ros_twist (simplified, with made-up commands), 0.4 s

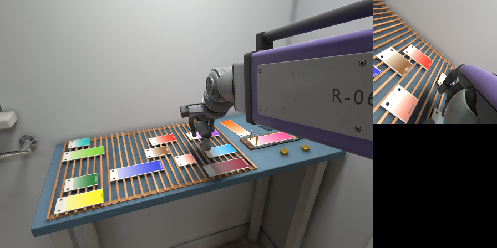R 653 -1 56, 0 -1 -100, 100 0 0, 25, tips 16 17 106, 16 78 105, 7 36 86, -9 31 78, -19 32 70. Base. Camera 142 208 396, 84 -29 -45, -33 -95 -1

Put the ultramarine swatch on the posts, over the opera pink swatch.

twist: {linear: {x: -0.008, y: 0.244, z: 0.002}, angular: {x: 0.00, y: 0.00, z: 0.00}}
gripper: {position: 0.025}
thumb: {thumb_x: 0.000, thumb_y: 0.000, thumb_z: 0.000}
index: {index_x: 0.000, index_y: 0.000, index_z: 0.000}
middle: {middle_x: 0.000, middle_y: 0.000, middle_z: 0.000}
ring: {ring_x: 0.000, ring_y: 0.000, ring_z: 0.000}
little: {little_x: 0.000, little_y: 0.000, little_z: 0.000}
cmd_vel: {linear: {x: 0.000, y: 0.000}, angular: {z: 0.000}}
